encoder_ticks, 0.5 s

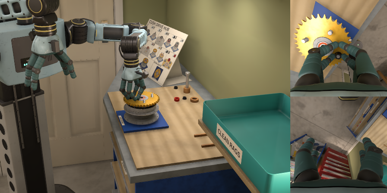R joints 132 17 -126 49 -47 102 114, 560 -192 372, 0 0 -100, 0 100 0, 112, tips 19 -66 131, 19 66 131, -19 66 131, -19 -66 131. L joints 77 62 -73 116 -96 96 -39, 439 243 136, 6 0 -100, -3 -100 0, 0, tips 19 7 130, 19 -8 129, -19 -16 131, -19 14 131. Torso joints 715. Base. Camera 1506 -717 785, -66 63 -41, 69 72 0
3549,2236,616,2603,1513,3210,3344,112,19,-66,131,19,66,131,-19,66,131,-19,-66,131,2923,2756,1223,3373,959,3139,1607,0,19,7,130,19,-8,129,-19,-16,131,-19,14,131,715,0,0,2048

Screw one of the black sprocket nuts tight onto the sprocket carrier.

3549,2241,615,2614,1513,3202,3348,112,19,-66,131,19,66,131,-19,66,131,-19,-66,131,2917,2758,1220,3378,1007,3114,765,0,19,0,126,19,3,124,-19,0,124,-19,-3,124,719,0,0,2048
